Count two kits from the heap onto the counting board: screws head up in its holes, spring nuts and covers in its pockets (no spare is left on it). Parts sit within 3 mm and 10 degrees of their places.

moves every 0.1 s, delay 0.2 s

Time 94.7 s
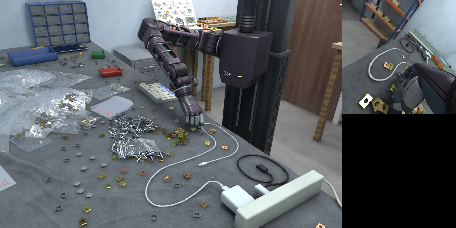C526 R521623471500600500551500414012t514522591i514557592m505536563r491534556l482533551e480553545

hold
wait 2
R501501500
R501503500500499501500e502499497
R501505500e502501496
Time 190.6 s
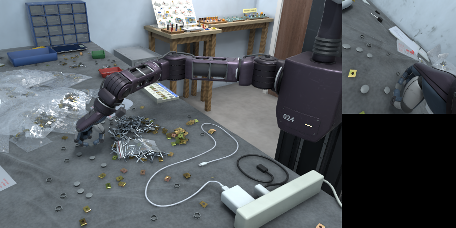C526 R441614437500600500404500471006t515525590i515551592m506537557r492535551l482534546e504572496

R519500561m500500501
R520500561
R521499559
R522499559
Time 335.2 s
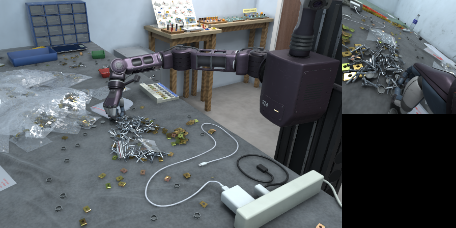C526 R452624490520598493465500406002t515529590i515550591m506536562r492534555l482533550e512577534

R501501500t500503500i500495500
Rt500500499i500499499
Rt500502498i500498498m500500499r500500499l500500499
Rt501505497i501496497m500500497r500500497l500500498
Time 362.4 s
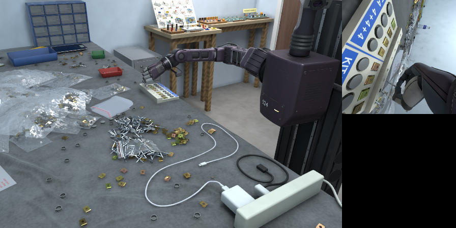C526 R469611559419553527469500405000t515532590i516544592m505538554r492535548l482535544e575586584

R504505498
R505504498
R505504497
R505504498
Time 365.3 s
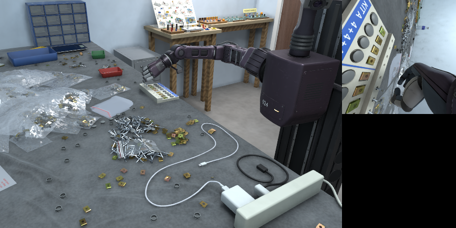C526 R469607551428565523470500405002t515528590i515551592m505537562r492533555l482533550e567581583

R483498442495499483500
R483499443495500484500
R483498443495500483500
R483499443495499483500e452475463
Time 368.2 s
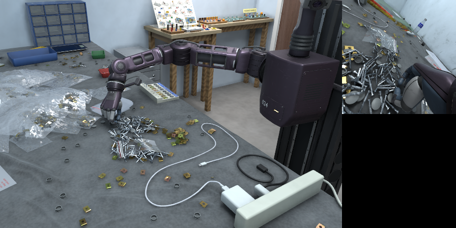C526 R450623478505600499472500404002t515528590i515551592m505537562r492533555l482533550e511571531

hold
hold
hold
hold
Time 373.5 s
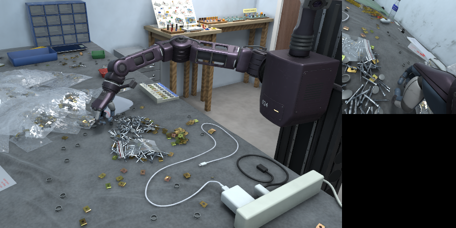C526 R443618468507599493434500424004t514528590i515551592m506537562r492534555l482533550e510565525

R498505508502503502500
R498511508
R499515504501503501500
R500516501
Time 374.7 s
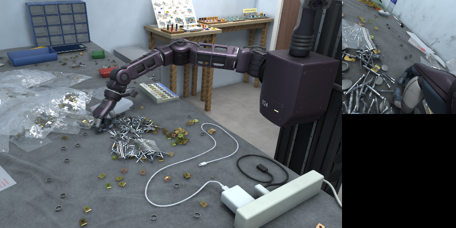C526 R443626470506600495431500427003t514528590i515551591m506537562r492534555l482533550e510568526

R508501493e500495499
R505501495e500496498
Rt500500501i499500501
hold
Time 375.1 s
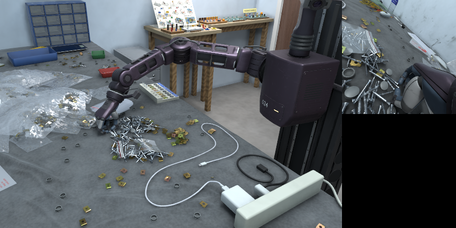C526 R446626467505600495431500427003t514528590i515551591m506537562r492534555l482533550e510566526

Ri499501501
Rt501500501
Rt501505500i501496500
hold
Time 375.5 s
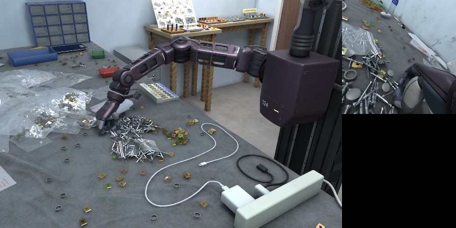C526 R446626467505600495431500427003t514528590i515550591m506537562r492534555l482533550e510566525

R501501500t500504500i500495500
Rt500503500i500496500
Rt500499500i500499500
Rt500501498i500498498m500500499r500500499l500500499
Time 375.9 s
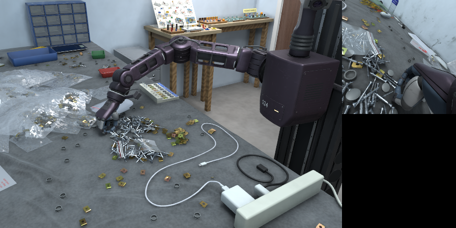C526 R446626467505600495431500427000t515532590i516546591m506537562r492534555l482533550e510566525

Rt500502498m500500497r500500497l500500498
Rt500503499i500497499
Rm500500497l500500498
Rm500500497r500500498l500500498
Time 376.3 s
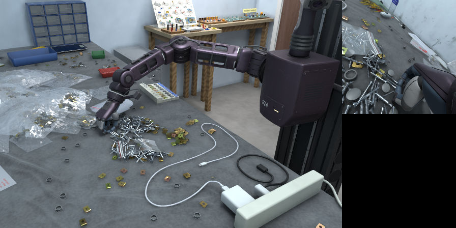C526 R446626467506600495431500427000t515532589i516545590m506537561r492534554l482533549e510566525

hold
Rt501503499r500501498l500501498
R501499500m500500499
R500496501
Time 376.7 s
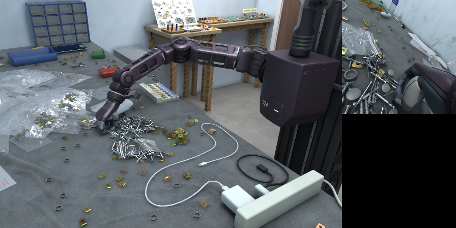C526 R446626467505600495431500427000t515533590i516545591m506537557r492534551l482533546e510566525

R498491502m500500499r500501499
R497486503t500503499i501496499m500500499l500500499
R496481504t500502499i501497499m500500498r500501499
R495477505t500501499i501498499m500500499
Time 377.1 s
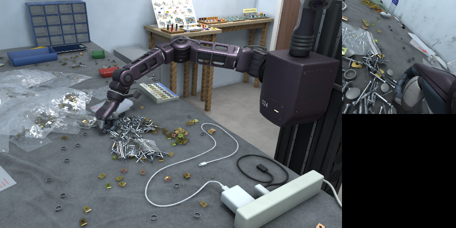C526 R445624467506600495431500427000t515533590i516545591m506537556r492535550l482534546e510565526

R494478505i500499499m500500501
R497485503r500499501l500500501
hold
hold
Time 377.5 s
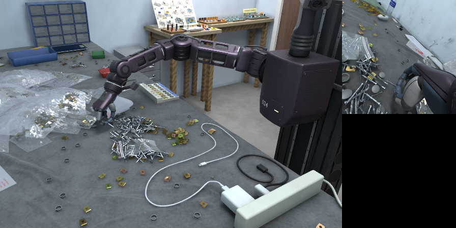C526 R443617470505600495431500427000t515533590i516544591m506537556r492536549l482534545e510563526

hold
R501495499
R501490500501499501500
R502483502504498504500
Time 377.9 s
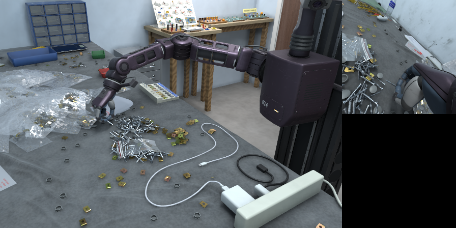C526 R443616470506600495431500427000t515533590i516545591m506537557r492535550l482534546e510563526

R504478506506496508500e506480508
R508475518508495510500e511475519
R513476532509494511500
R517484545510494512500
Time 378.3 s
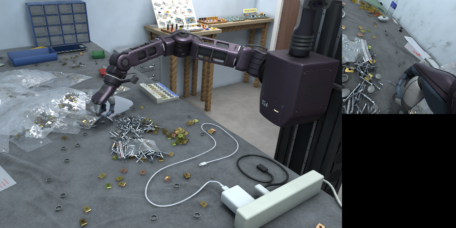C526 R443610471499600500434500425000t515533590i516545591m506537557r492535550l482534546e513556529

R519492552510494512500e524497552
R521498555509494512500t500502500i500497499e527509556
R520499556509493512500e529515554
R521499556509493512500t500503499m500500499r500500499l501500499
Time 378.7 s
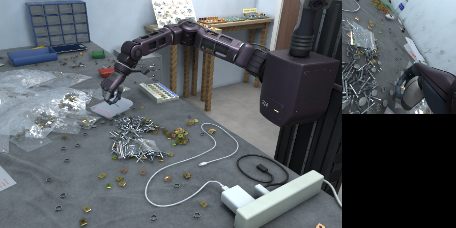C526 R449604489483598512440500420000t515533590i516545591m506537557r492535550l482534546e522553547

R521499556509494512500t501504498i501496497
R521500556508494513500m500500498r499501498
R520500556508494513500l500501499
R520501556507494513500
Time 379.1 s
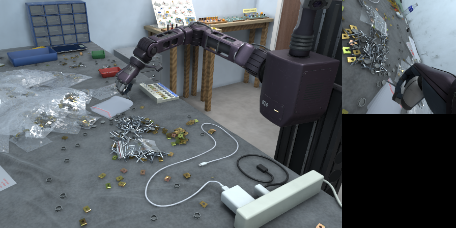C526 R457604510466592521447500415000t515533590i516544592m506537556r492535550l482534545e536560566

R520500556507494513500
R520501557507494513500t500503499i501497498
R520501554507494513500
R518504549507494513500m500500501r500500501
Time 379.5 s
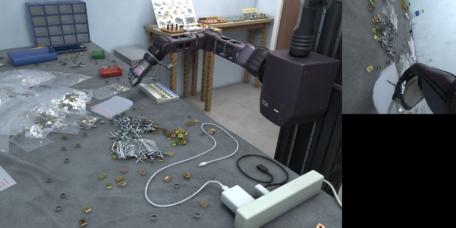C526 R465604535447581526455499411000t515533590i516544591m506537554r491536548l482535544e553573579

R515506542507494514500t500502499l500499501e541536510
R511510531506494514500m500500502r500499501
R508512520506494514500r500499501
R505513511506494514500l501500501
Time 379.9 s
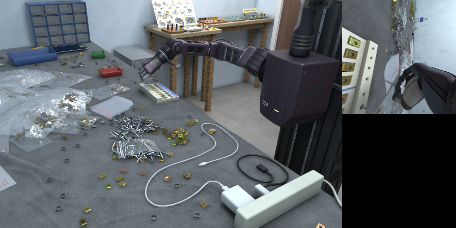C526 R471606551431567528462499407000t515533590i517544591m506537556r491535549l482534545e569586583

R503512505505494513500
R501508501503496509500
hold
R500500499
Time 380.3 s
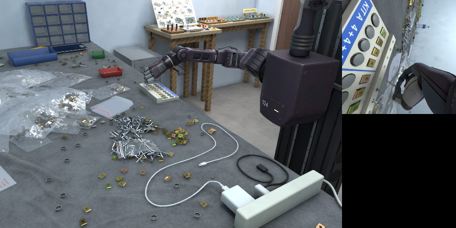C526 R472609554420554526469500405000t515533590i517544591m506537557r491535550l482534546e576592583

hold
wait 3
R499500499
hold
hold
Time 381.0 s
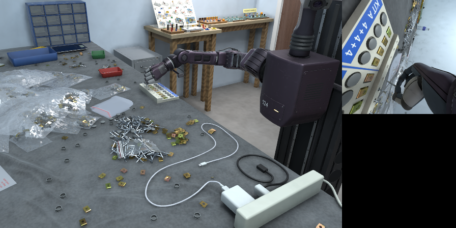C526 R472610555419553526469500405000t515533590i517544591m506537557r491535550l482534546e576592583

R500500498
hold
hold
R501501499
R502503500
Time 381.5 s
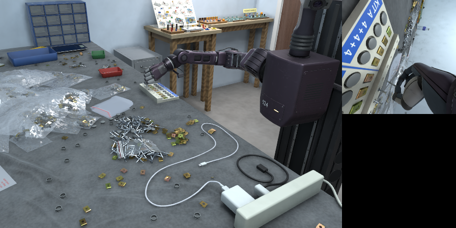C526 R471610554419553526469500405000t515533590i517544591m506537557r491535550l482534546e576592583

R502505500
R502506499
R502506498
R503505498
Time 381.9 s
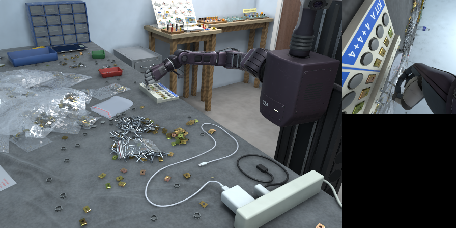C526 R472612555419553526469500405000t515533590i517544591m506537557r491535550l482534546e577592583

R504504498
R505503498
R506504498
R505504498
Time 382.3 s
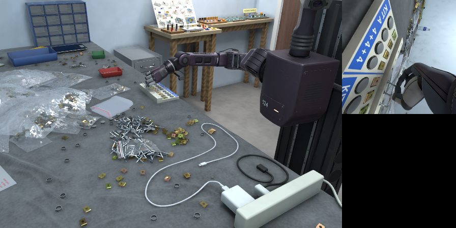C526 R473613554419553526469500405000t515533590i517544591m506537557r491535550l482534546e578593583

R503505498
R501506498
R500505499
hold
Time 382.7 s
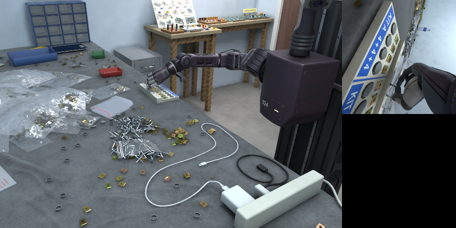C526 R475615554419553526469500405000t515533590i517544591m506537557r491535550l482534546e579594583

hold
hold
Ri500498499
Rt500501500i500499500
Rt500499500i500501500
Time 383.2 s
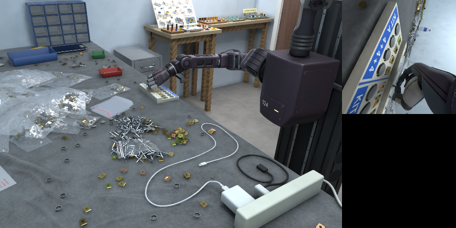C526 R475616554419553526469500405000t515533590i517544591m506537557r491535550l482534546e579594583

Rt500496500i500504500
Rt500495500
Rt500497500i499505500m500500502r500500502l500500501
Rm500500504l500499502
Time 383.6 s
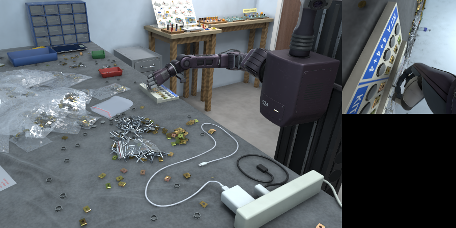C526 R475616554419553526469500405000t515530590i517547592m506537557r491535550l482534546e579594583

Ri499502500m499500504l500499503
Rm499500503r500500502
R500499499m500500502l501499502
R500497499r500500502l500500501e500503499
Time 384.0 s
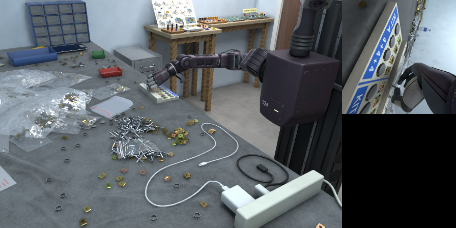C526 R475616554419553526469500405002t515528590i515551592m505537561r491534553l482533549e579594583

R500492498m500500501l500500501e498502499
R499486495499501498500r500500501e495498500
R496478488498504493500e484488501
R491473478496506488500r500499501e472478501
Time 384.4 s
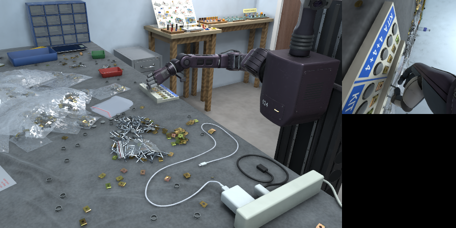C526 R474613553420554526469500405002t515528590i515551592m505537562r491534555l482533550e579594582

R485478462495508485500e458468498
R480486450494509484500e447456493
R478494443494510485500
R477498441493510485500
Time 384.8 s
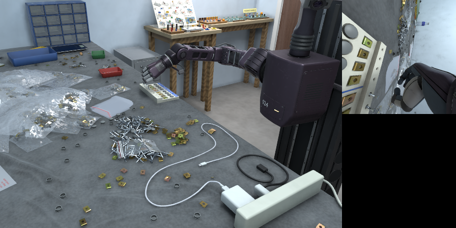C526 R469606539435570530459500409002t515528590i515551592m505537562r491534555l482533550e564583582

R477498441492509485500
R477499440491509484500
R478499441490509485500
R478499441490510486500
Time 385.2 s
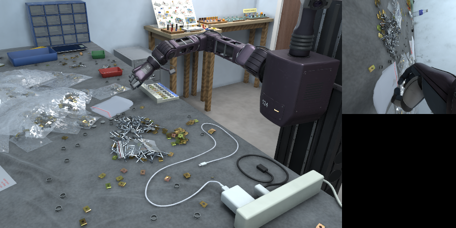C526 R460606517454584528448501415002t515528590i515551592m505537562r491534555l482533550e542565572

R478498441490509486500
R478499441490509486500
R478499441489509487500
R478499441489509487500e470494445
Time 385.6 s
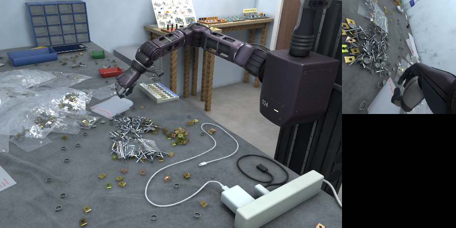C526 R452606498472593522439500421002t515528590i515551592m505537562r491534555l482533550e525557554

R478499442489509488500
R479500444488509488500
R480506447488509489500
R483513454488509489500
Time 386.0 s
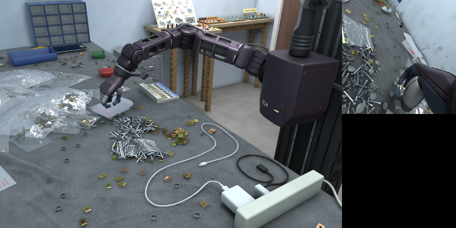C526 R443607473493599508429500430002t515528590i515551592m505537562r491534555l482533550e513556532

R488520468489508491500
R493523482491506493500
R497521493
R499516497
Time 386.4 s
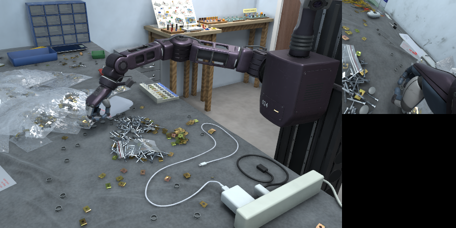C526 R439613461504600496423500436002t515528590i515551592m505537562r491534555l482533550e509565518

R500509499
hold
hold
hold
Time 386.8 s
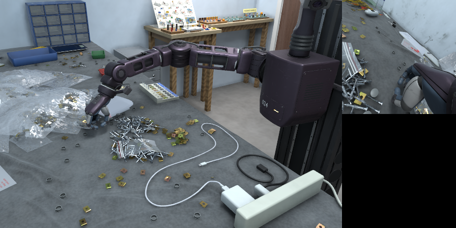C526 R438618461505600494422500437002t515528590i515551592m505537562r491534555l482533550e508568517

hold
hold
R502499500
R502498500
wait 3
